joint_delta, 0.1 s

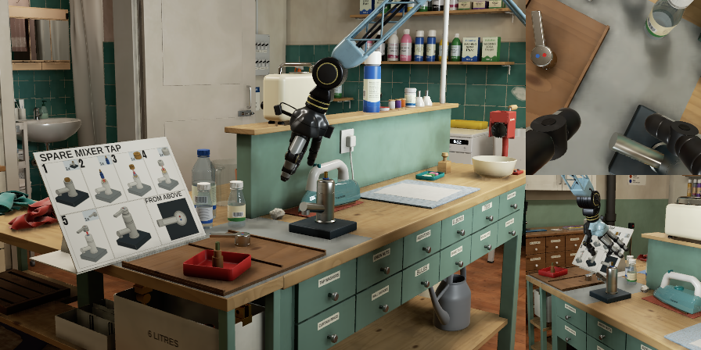R joints -34 35 -7 99 4 24 88, 754 378 189, 35 15 -93, 47 -88 3, 59, tips 0 -43 176, 30 125 157, 0 40 178, -30 125 157. Torso joints 570. Camera -391 1740 482, 66 -73 -17, -74 -67 0

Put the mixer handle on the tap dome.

R480536506458501496502501t500500499i500500500m500501500r500500500
